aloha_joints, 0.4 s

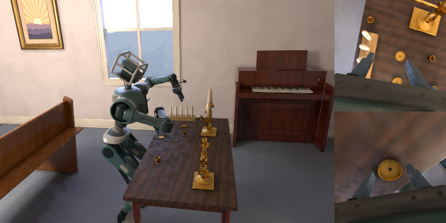R joints 72 0 -96 113 -109 92 143, 241 70 25, 1 -1 -100, -48 -87 0, 73. L joints 86 94 -65 127 -90 85 33, 379 389 236, 41 -1 -91, -1 -100 1, 73. Torso joints 295. Base. Camera 664 -1819 930, -18 92 -34, 98 18 -3
[1.496, 1.644, -1.139, 2.221, -1.577, 1.490, 0.582, 0.67, 1.253, 0.004, -1.679, 1.978, -1.907, 1.608, 2.493, 0.67, 0.295, 0.000, 0.000, 0.000]

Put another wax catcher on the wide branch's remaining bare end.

[1.496, 1.645, -1.140, 2.221, -1.577, 1.490, 0.582, 0.67, 1.239, 0.009, -1.699, 1.968, -1.929, 1.590, 2.485, 0.67, 0.295, 0.000, 0.000, 0.000]
